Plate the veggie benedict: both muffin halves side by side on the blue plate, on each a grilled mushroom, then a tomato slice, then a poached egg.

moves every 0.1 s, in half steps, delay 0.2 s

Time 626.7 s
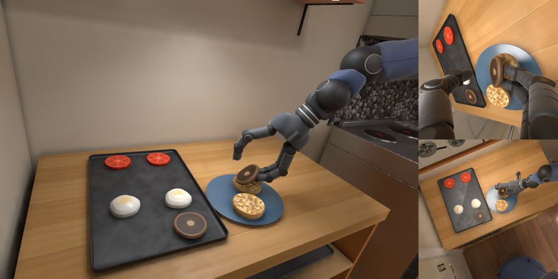C524 R541584391446584502584554496067t500452677i515542676m485542676e691480395

hold
Rt500499500
hold
hold
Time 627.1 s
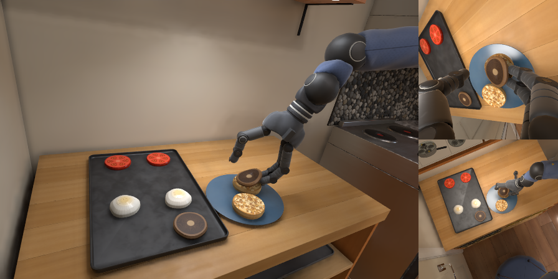C524 R541585391456590502590544496081t500448676i515551678m485551678e684480398

R496496498
hold
hold
hold
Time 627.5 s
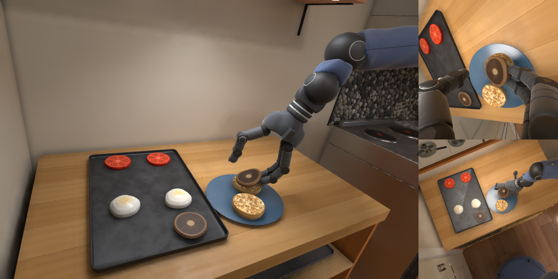C524 R541585391456590502590544496081t500448676i515551678m485551678e683480399

hold
R488506497499500486500t500492500i500508500m500508500
R478514497499500474500t500483500i500517500m500517500
R474520499500500468500t500482500i500521500m500521500
R484522499500502470500t500486500
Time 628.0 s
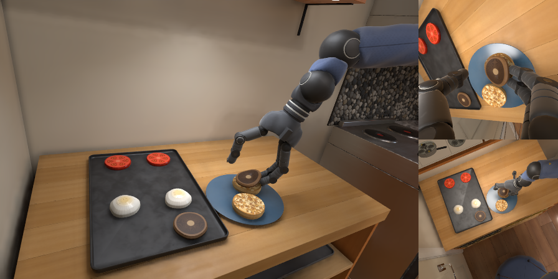C524 R540586391461592501592539496089t500444677i515555678m485555678e680480400

R498514498499502478500t500492500
R510506497501500488500
R514500495t500498500
R510496497
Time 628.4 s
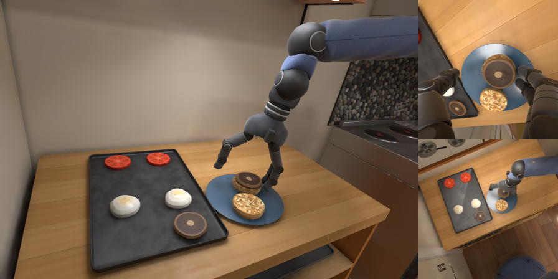C524 R538591392478598501597522495124t500426677i515573678m485573678e661481405

R498494498
R486494499
R482494497
R486494497
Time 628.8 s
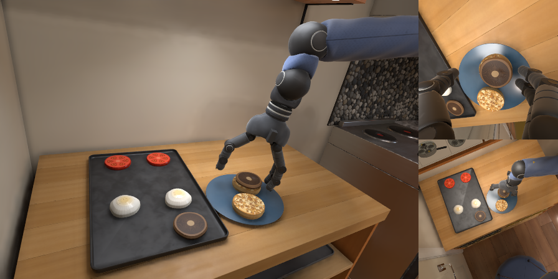C524 R538590392479598501598521495125t500425677i515573678m485573678e660481405

R496490498
R508486496
R516476495500500504500
R520468495500500508500
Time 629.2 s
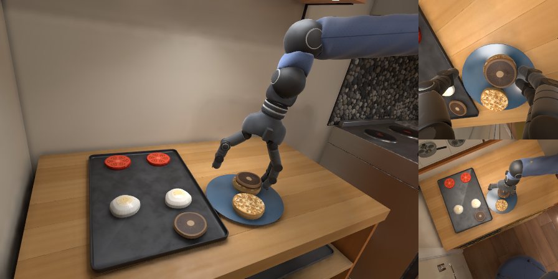C524 R537590392479598501598521495125t500425677i515573678m485573678e659481406

R518464497501500510500
R512468497501500512500
R506480496
R502490498500500504500
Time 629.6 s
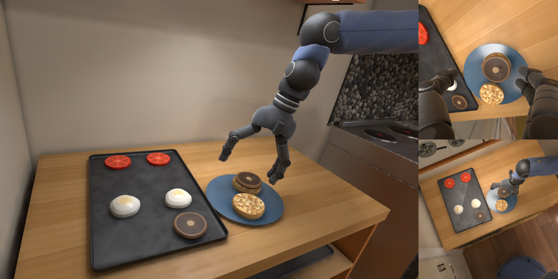C524 R541583391472596502596528495125t500425677i515573678m485573678e669478403

hold
hold
hold
hold
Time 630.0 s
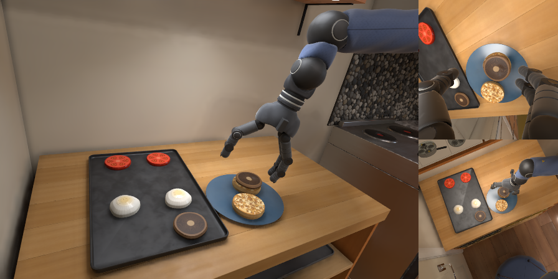C524 R541582392471596502595529495125t500425677i515573678m485573678e671478403

R502496496
hold
R502498496
hold
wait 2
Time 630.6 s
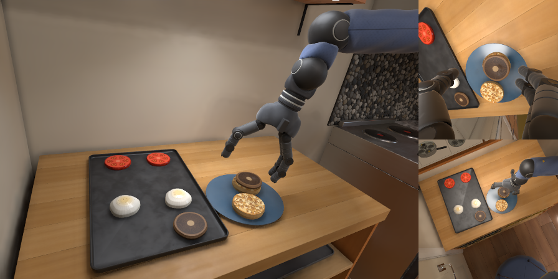C524 R541582391471596502595529495125t500425677i515573678m485573678e671478403

R485492479506496502500t500492500i500508500m500508500
R468488460514490505500t500486501i500517500m500511501e476500507
R449486439522486507500t500485500i500514500m500516500e455502512
R438486428524482507500i500508500
R428492418518478503500t500496499i500502500
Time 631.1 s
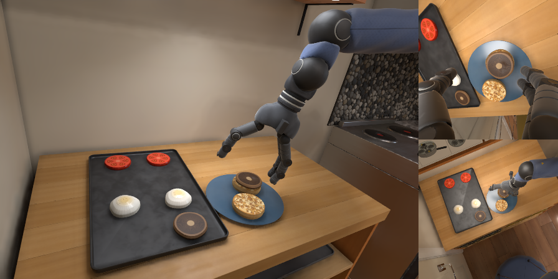C524 R538581388469595505595531500141t500418677i515582678m485580678e668478404

R425496416510478495500i500501500
R421502415505478490500e367504515
R421506415503478488500e361502508
R424514418499478486500e366508501
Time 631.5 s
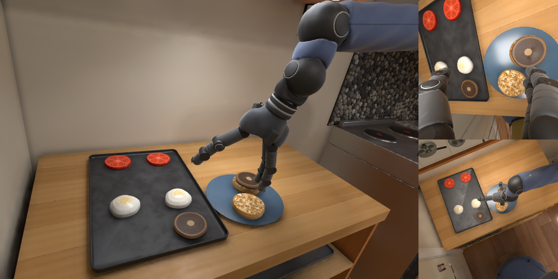C524 R524580372466593512593532518152t500408676i515590678m485591678e649480407

R426522420495480484500e368516493
R432530428489480481500e381516487
R439532437485482481500e397514484
R453526451485488485500e419496485
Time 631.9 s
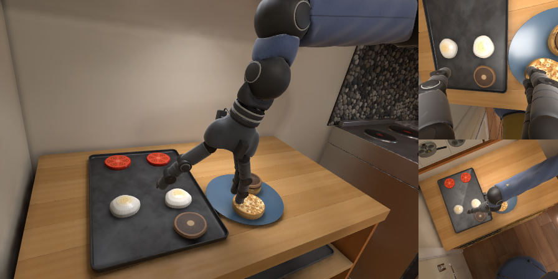C524 R506584353475597504592522533152t500408676i515590678m485591678e612482407

R468518466491492489500e439480489
R485508481e468482494
R496500492498498498500
hold
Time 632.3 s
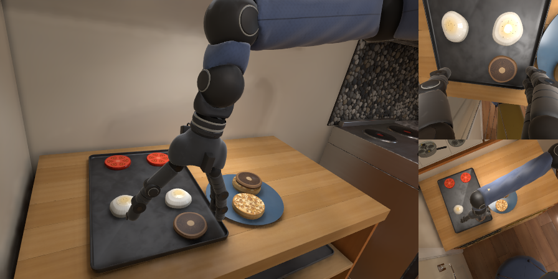C524 R497590345485599495591516539152t500408676i515590678m485591678e599481404

hold
hold
hold
hold
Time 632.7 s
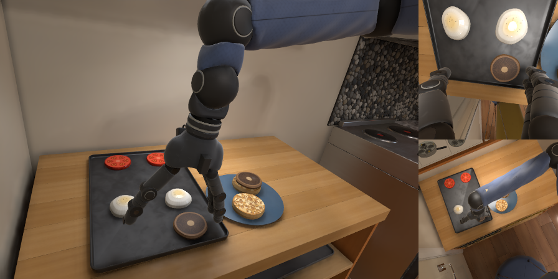C524 R497590344486599494590515540152t500408676i515590678m485591678e598479404

R498498498
hold
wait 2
R498510498502500496500
R496524500504500492500
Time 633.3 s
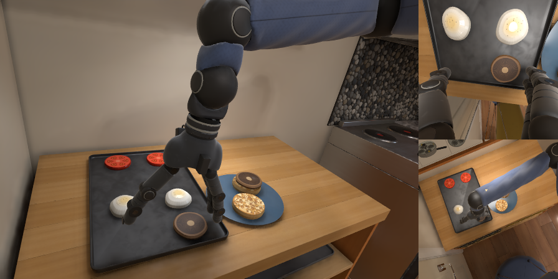C524 R497590344486599494590515540152t500408676i515590678m485591678e597480404

R496528500504500492500
R498522500504500492500
R498514498
R494508496
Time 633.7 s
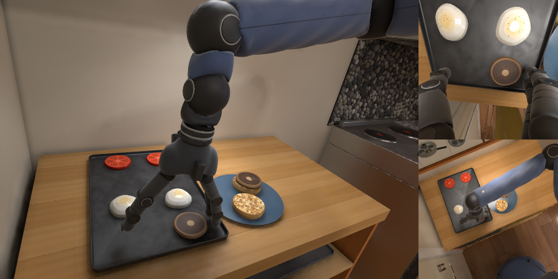C524 R496595345491599496591510540152t500408676i515590678m485591678e592481402

R486502493
R475498487
R463498480
R453498475
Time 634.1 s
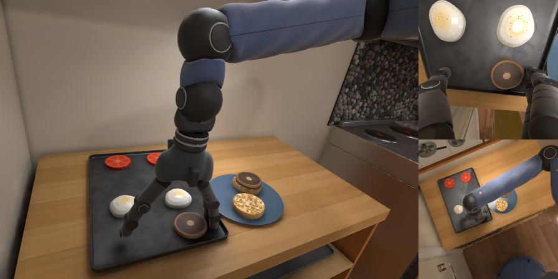C524 R495597344492600496591509540152t500408676i515590678m485591678e590482401

R445498473m500499500
R438498471
R432498468
R430498466e432494468
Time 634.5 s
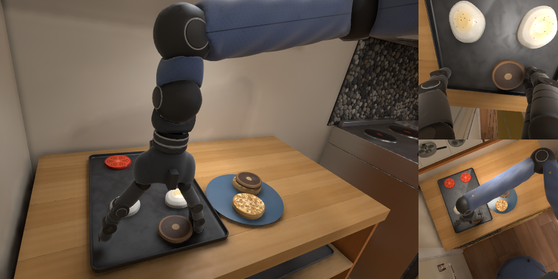C524 R484597339493600496591508540152t500408676i515591678m485591678e576483396

R432498466e432472468
R438496471e436468468
R445496475e451486473
R457496480e463498478
